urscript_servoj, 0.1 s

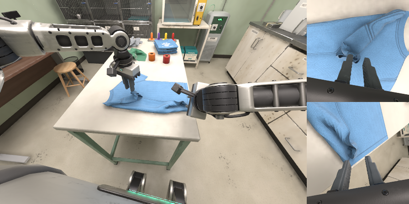R joints 93 35 -103 131 -137 82 15, 426 -78 914, 64 8 -76, 77 -6 64, 30. L joints 102 44 -105 98 98 -82 33, 463 201 914, 0 0 -100, 33 94 0, 22. Torso joints 366. Base. Head 11 49. Camera 117 16 1236, 65 13 -75, 20 -98 0
servoj([1.6223, 0.6109, -1.8052, 2.2873, -2.3831, 1.4251, 0.2600]) # right
rq_move(185) # right
servoj([1.7736, 0.7675, -1.8338, 1.7084, 1.7021, -1.4354, 0.5770]) # left
rq_move(205) # left
set_torso([0.366])
set_base([0.000, 0.000, 0.0000])
set_head([0.1996, 0.8494])

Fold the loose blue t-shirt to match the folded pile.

servoj([1.5934, 0.5974, -1.8234, 2.2374, -2.4180, 1.4008, 0.2550]) # right
servoj([1.7560, 0.7682, -1.8394, 1.7139, 1.6867, -1.4191, 0.5832]) # left
